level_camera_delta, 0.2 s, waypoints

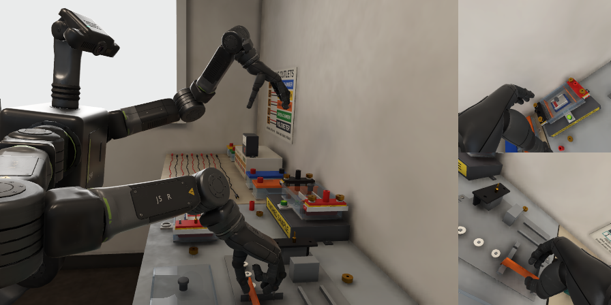R 61 373 587, 0 100 0, 99 0 14, 22, tips 15 28 124, 23 65 125, 7 66 125, -10 40 66, -21 39 60. L 123 56 1072, 0 100 0, -99 0 -13, 96, tips 15 12 123, 21 -106 124, 4 -106 125, -13 -107 122, -28 -104 102. Base. Camera 442, 0 19 98, 100 -3 0

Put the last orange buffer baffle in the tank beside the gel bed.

R498513501500501500493t500505500i500496500m500495500r500500500l500500500 L500500500 B500500500
